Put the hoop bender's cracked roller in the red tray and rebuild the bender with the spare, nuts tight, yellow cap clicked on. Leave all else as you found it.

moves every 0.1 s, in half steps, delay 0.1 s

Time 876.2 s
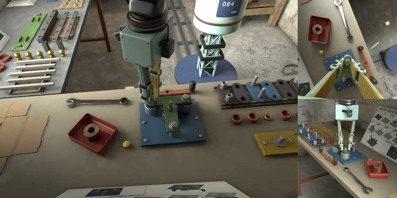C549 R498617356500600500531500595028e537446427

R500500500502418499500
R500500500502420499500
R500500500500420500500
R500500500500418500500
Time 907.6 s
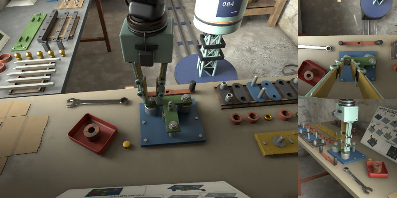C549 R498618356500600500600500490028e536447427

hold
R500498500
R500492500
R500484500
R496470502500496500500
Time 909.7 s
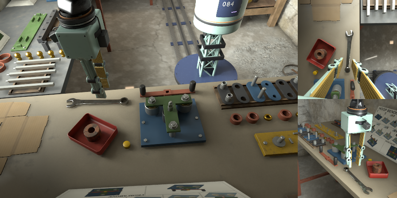C549 R455620368501600500507499600038e511457436

R502506499
hold
hold
hold
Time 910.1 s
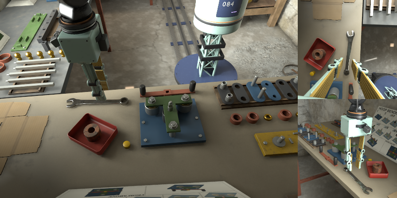C549 R454622369500600500504500600038e511458436

R498518501500498500500
R496536505500494500500
R496550505
R499548503500498500500
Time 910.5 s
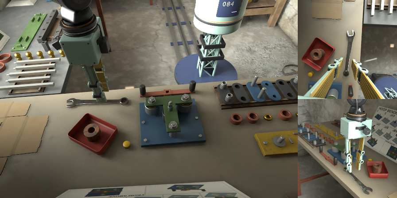C549 R454628369500600500502500600038e509463434

R501540502
R500530500
R500512500
hold
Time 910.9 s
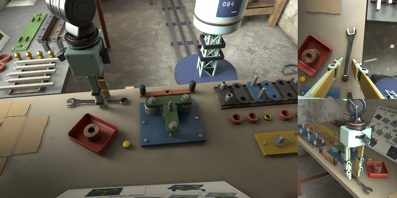C549 R454635370500600501501499600038e507467433

hold
R500502500500500500462
hold
hold
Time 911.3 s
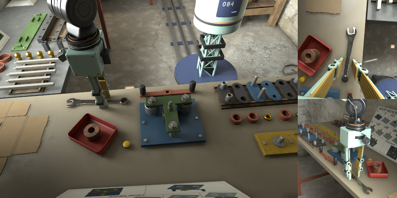C549 R454635369500600500501500600037e507467433

hold
hold
hold
hold
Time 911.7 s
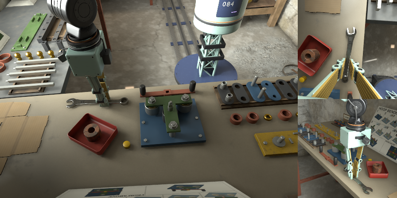C549 R454635369500600500501500600018e507467433

hold
R500494500
R500484500500498500500
R500468500500488500500
R503456501500474500500
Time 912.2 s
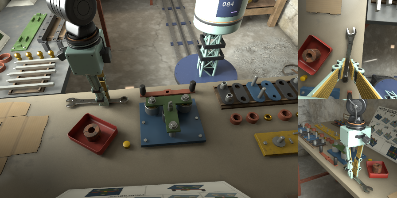C549 R454633370500600500500500600018e508466433

R504454503500456500500
R507464505502442499500
R509476509502436499500
R510478511502436499500
